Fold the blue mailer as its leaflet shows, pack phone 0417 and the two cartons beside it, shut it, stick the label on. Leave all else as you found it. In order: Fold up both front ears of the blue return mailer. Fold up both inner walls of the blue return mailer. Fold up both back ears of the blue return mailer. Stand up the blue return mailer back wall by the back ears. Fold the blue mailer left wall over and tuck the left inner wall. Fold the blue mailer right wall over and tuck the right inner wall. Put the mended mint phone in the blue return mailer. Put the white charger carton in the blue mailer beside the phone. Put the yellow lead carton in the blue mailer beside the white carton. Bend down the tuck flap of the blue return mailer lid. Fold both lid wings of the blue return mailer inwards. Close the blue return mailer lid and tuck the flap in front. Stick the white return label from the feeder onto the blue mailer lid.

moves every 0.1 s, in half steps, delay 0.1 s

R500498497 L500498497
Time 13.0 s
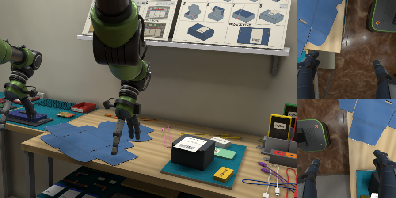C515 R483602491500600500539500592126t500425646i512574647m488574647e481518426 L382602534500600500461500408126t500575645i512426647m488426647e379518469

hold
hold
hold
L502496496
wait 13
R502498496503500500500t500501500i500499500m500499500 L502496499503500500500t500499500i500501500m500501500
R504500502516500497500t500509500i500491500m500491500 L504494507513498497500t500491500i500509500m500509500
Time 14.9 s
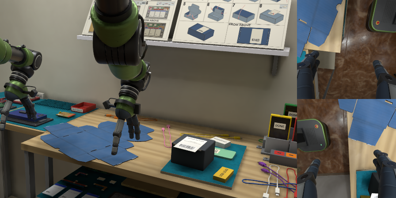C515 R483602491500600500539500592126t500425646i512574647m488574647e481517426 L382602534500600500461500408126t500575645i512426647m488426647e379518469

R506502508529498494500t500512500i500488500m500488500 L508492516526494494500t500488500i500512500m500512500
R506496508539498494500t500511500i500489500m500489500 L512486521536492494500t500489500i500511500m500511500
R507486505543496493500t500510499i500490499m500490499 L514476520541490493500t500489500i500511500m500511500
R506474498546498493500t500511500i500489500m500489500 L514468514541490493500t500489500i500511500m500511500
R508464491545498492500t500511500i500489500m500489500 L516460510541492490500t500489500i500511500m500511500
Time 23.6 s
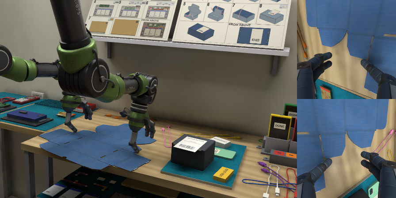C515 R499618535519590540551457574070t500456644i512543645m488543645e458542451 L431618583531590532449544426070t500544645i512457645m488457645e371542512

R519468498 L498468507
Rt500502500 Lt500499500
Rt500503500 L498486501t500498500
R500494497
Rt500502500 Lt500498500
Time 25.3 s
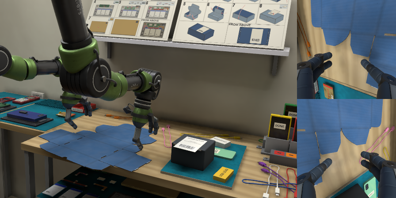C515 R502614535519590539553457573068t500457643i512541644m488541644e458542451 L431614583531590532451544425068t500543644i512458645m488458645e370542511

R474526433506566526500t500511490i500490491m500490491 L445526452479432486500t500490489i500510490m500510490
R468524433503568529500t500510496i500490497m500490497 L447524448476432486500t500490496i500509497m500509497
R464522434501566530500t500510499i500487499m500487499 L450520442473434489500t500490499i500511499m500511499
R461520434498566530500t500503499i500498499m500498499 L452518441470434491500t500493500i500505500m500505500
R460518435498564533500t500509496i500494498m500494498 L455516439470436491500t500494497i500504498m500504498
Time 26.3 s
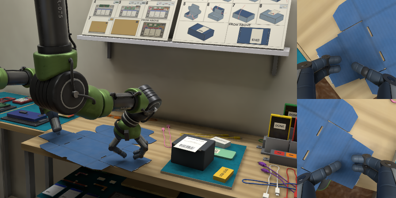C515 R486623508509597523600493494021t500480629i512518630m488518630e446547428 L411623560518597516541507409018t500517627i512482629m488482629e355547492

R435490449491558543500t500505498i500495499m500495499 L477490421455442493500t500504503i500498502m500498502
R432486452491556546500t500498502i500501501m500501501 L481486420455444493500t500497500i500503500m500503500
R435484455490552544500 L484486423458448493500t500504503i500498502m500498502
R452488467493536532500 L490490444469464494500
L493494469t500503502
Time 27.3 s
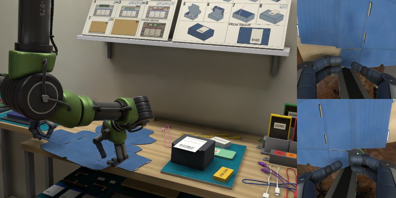C515 R469620495480597517580526445017t500482629i512517630m488517630e436546417 L405620539523596488579474444018t500518629i512483630m488483630e349546478

hold
R499498496
hold
hold
hold
R490514498500502500500 L498514504500502500500
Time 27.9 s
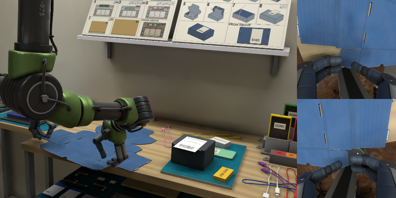C515 R469620495481597517580526446017t500482629i512517630m488517630e436546417 L405620539523596488579474444018t500518629i512483630m488483630e349546478

R485528497500506500500 L496528508500504500500
R483534498 L496534508500504500500
R487530500 L500530503
R487518506 L506520495500502500500
R483508511 L514508489
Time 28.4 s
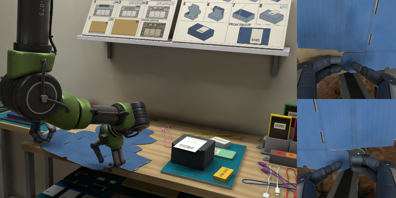C515 R467625495481597518578526444017t500482629i512517630m488517630e435546416 L405625540523596487578474443018t500518629i512483630m488483630e351547481

R485494510 L514496486
R488484507 L513488487
R488472507 L513476487m500503500
R485462510i500496499m500496499 L514464486i500505499
R477456513i500494498m500494498 L520456481i500507498m500507498
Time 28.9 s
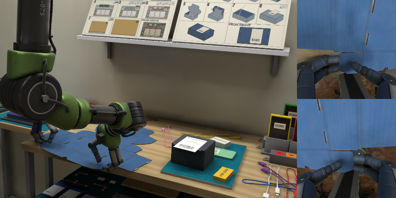C515 R464624497481597517578525443022t500482629i512522632m488522632e435546415 L407624539522597488577475442023t500518629i512478632m488478632e350547481

R468456518i500491497m500492497 L528456474i500509497m500510497
R454464530i500489496m500489496 L542464463i500512496m500512496
R441476538503500503500i500487496m500487496 L556476454i500514495m500514496
R430498547508500506500i500486496m500486497 L567498446495500491500i500514496m500515497
R427524550514498511500i500491500m500491501 L571524442492502481500i500510499m500510500
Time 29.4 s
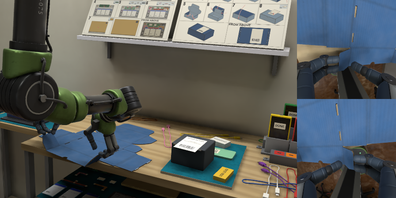C515 R459614501482597518579525443020t500482629i512519628m488519627e435545412 L412614535522597489578475442020t500518629i512481628m488481628e348546478

R436544545522498518500i500498504 L563544448488502473500i500501504m500502504
R446546542526498520500i500504504m500502505 L555546460489502468500i500495504m500498504
R462538526524500517500i500506503m500503504 L537538472493500472500i500493503m500497504
R476528512516500510500i500506502m500504504 L519528482m500495504
R490512500507500502500i500505501m500504502 L505512491i500496501m500495503
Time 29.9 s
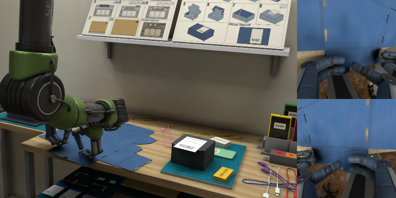C515 R446621510472591530576540449013t500482629i512512629m488511630e437546413 L425621526537591482572460443013t500518629i512487629m488490629e347546479

R500496497498500494500m500504502 L497496497505500503500m500495502
R510478490489502483500m500505501 L489478506513498515500m500495501
R519464485483504470500 L480464514523496525500m500495501
R529458476483506460500m500504500 L468458521531494529500m500496500
R538464471487506456500 L460464527540494527500m500497500
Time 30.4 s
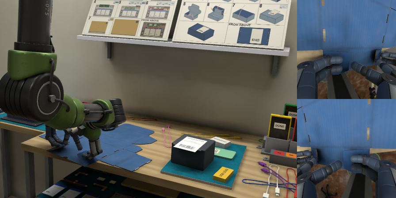C515 R447620510478594528578534447018t500482629i512517630m488516632e437546411 L425620526534593488574466441017t500518629i512484630m488484632e345546477

R542478469498508453500 L458478527544492516500
R540492473510508453500m500499499 L463492528549492506500m500501499
R529506484525508448500 L477506522558492492500
R520512496537508447500 L490512519561492483500m500502499
R511510501531506459500 L496512511549494484500
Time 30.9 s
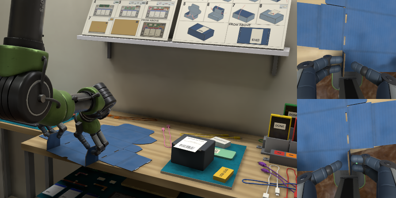C515 R455616504512595528581507442019t500482629i512517630m488518631e434543400 L417616533524595520579493440018t500518629i512484630m488482631e336543468

hold
hold
hold
hold
hold
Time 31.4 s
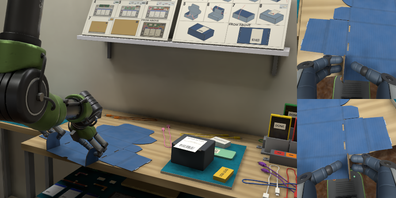C515 R457617505529587540580500441018t500482629i512517630m488518631e436541393 L417617535529587540581500441018t500518629i512484630m488483631e330541464

R499500498
Rt500504500i500496500m500495499 Lt500496500i500504501m500504500
R500500500t500505500i500495500 L500500500t500495500m500505500
R501500502t500505500m500495500 L501500502t500495500i500505500m500505500
R501500504t500505500i500495500m500495500 L503500503t500495500i500505500m500505500
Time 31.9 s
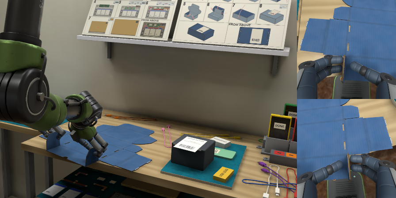C515 R457617505529587540580500441013t500485629i512515630m488515630e436541393 L417617534530587540581500441013t500515629i512486631m488485631e330541464

Rt500505500i500495500m500495500 L503498503t500495500i500505500m500505500
Rt500505500i500495500m500495500 Lt500495500i500505500m500505500
Rt500505500i500495500m500495500 Lt500495500i500505500m500505500
R501498502496500501500t500502500i500495500m500498500 L501498502497500503500t500499500i500501500m500501500
R503498503491500505500t500503498i500498499m500498499 L503498503492500506500t500495496i500504497m500504497
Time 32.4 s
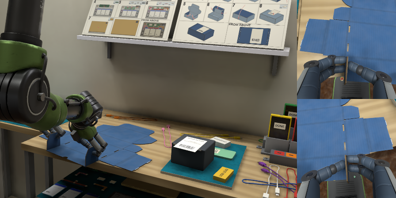C515 R457617506529587540580500441000t500491630i512509631m488509631e436541393 L417617535530587540581500441000t500509630i512492631m488492631e330541464

R506498508482500512500t500509493i500494495m500494495 L506498508482500512500t500489491i500509494m500508494
R510496512472500520500t500514489i500490493m500489493 L510496512472500520500t500485488i500512492m500512492
R511494517466500525500t500514488i500489493m500489492 L510496515466500525500t500487490i500511493m500511493
R511496517463500528500t500514490 L511494517463500528500t500487490
R511496517462500529500m500489493 L511496517462500529500t500487491
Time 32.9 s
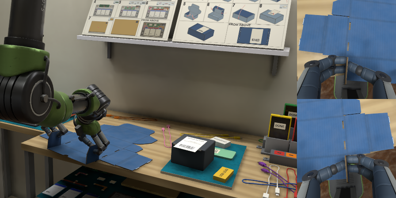C515 R458617507521594528581500441000t500493628i512507630m488508630e436544401 L418617536521594528581500441000t500507628i512493630m488493630e336544470

R513498515462500529500 L513496515460500527500
R513498515462500529500 L513498515460500527500m500511493
R511500517462500529500 L511500514460500527500
R510502515462500529500 L511500514462500529500
R510504515462500529500 L511502514462502529500
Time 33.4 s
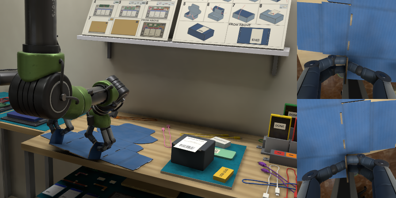C515 R461616510501600502580500440000t500493628i512508629m488508630e441547420 L420617539501600501581500441000t500507628i512492629m488493630e350547484

R510504515462500529500 L513504515462502529500
R509506514463498528500 L511504514462500526500
R506506511472498520500 L508504509474500519500
R503504503
hold
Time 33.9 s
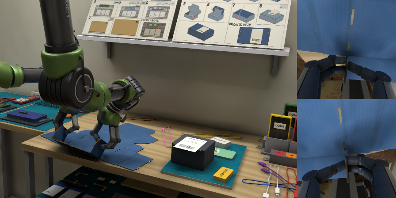C515 R463617513482595476581500441000t500493628i512508629m488508630e450546439 L422617542482595476581500441000t500507628i512492629m488493630e364545501

hold
L499500496499500498500
hold
L499500498
R500506503t500510494i500492497m500491495 L503504503t500490494i500509497m500509495
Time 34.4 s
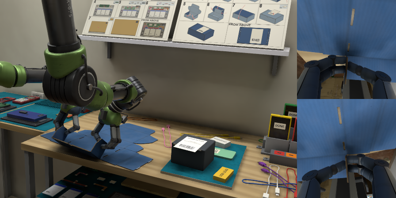C515 R463617513481595474581500441000t500493628i512508629m488508630e451545441 L422617542481595474581500441000t500507628i512492629m488493630e365545502

R505512509t500508496i500493498m500492496 L508510509500500500500t500492496i500507498m500508496
R509518514502500499500t500506497i500495498m500494497 L511516514502500499500t500494497i500506498m500506496
R511526517503500497500t500505497i500495498 L514524517503500497500t500495498i500505498m500506497
R511530517505500496500t500504498i500496498m500495498 L512528518505500496500t500496498i500504498m500505498
R511534514507500496500t500503499 L511532517506500495500m500504499
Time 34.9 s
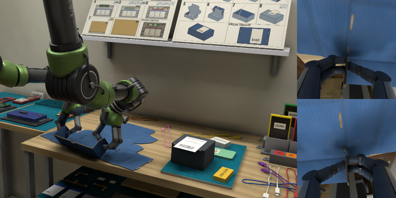C515 R464618515481595474581500441000t500493628i512508630m488508629e453545443 L424619544481595474581500441000t500507628i512492630m488492629e367544505

R509532511509500495500i500496498m500496498 L507530512508500494500t500497499
R505526506t500503500m500496499 L505524506
R501518502506500495500 L503516503505500496500t500498499
Lm500503499
Rt500503499m500497500
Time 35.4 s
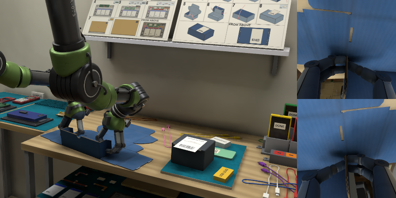C515 R466623518484596478581500441000t500492629i512508630m488508629e453544445 L426623547484596478580500441000t500508628i512492631m488492629e368544506

Lt500497499
Lm500503500
hold
Rt500502499i500497498m500498499 Lt500498499i500503498m500502500
Rt500501500i500499500m500499500 Lt500499500i500501500m500501500
Rt500499500i500501500m500501500 Lt500501500i500499500m500499500
Rt500498500i500502500m500502500 Lt500502500i500498500m500498500
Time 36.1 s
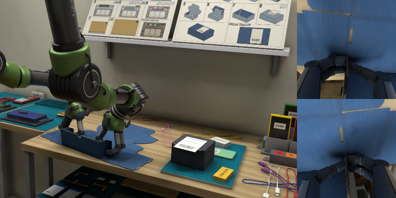C515 R467624518485597479581500441000t500492629i512508631m488508629e453544445 L426624547485596478581499441000t500508629i512492631m488492630e368544506

Rt500496500i500503500m500503500 Lt500504500i500496500m500497500
Rt500495500i500505500m500504500 Lt500505500i500495500m500496500
Rt500492500i500507500m500507500 Lt500507500i500493499m500493500
Rm500506501
Lt500504501i500496500m500496501
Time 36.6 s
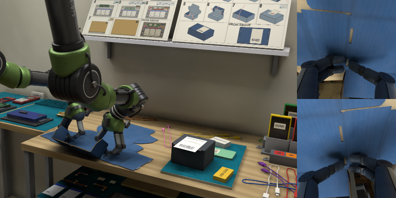C515 R466624518485597479581500441010t500486629i512513631m488513630e453544444 L426625547485596478580499441010t500514629i512487631m488488630e368544506

Lm500498501
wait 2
R499494498 L499494498502500499500
R499472498509502498500 L497472497506500492500
R497446497516502495500 L497446497511498486500
R499426496525502493500 L496426498516498479500
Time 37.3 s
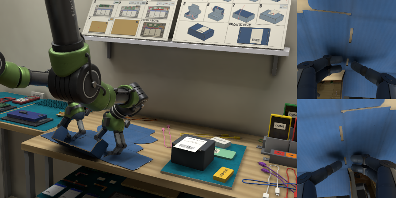C515 R466623518485597480581500441018t500482629i512517631m488517630e453545444 L426623547486597479580499441017t500518630i512483631m488484631e367544505

R505420496529502492500 L494420502517498473500
R520430496536502494500 L490432516516498469500
R537448495537502495500 L484450534515498467500
R563478482531500500500 L466478553509500470500
R581504467525500505500 L444502567504500476500
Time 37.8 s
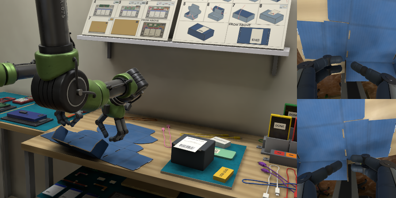C515 R469609518490599502580509441018t500482629i512517631m488517630e447547431 L425609550505599491580490441017t500518630i512483631m488484631e358546496

R596524447518500509500 L423524576498500481500
R604536438513500510500 L408536580496500485500
R606540431509500511500 L401542581493500488500
R600540433508500509500 L406538577494500489500
R572528452505500506500 L433526554495500494500
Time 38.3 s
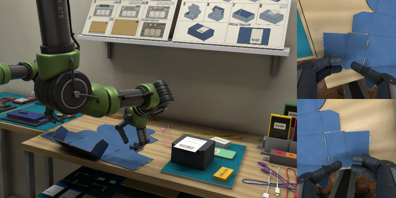C515 R486612510485598515579521443018t500482629i512517631m488517630e450547431 L412612564519598490578479441018t500518630i512483631m488484631e358546502

L463514528
R512504490
hold
hold
L500498497500500500500
